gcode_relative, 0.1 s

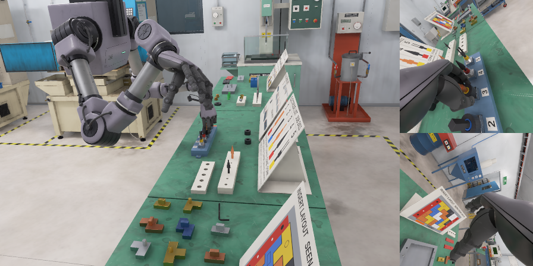R 483 -506 443, 2 -58 -82, 96 -23 19, 96, tips 15 -12 123, 26 105 124, 5 106 125, -16 106 122, -40 102 103. L 371 271 66, 0 0 -100, -31 95 0, 26, tips 15 -28 124, 22 -69 126, 5 -69 125, -12 -41 57, -27 -38 53. Base. Camera 670 -1210 666, -20 90 -38, 98 19 -6

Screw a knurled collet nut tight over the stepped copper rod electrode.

T2 G91 G1 X-0.5 Y0.6 Z0.0 A0.0 B0.0 C10.3 S27.1
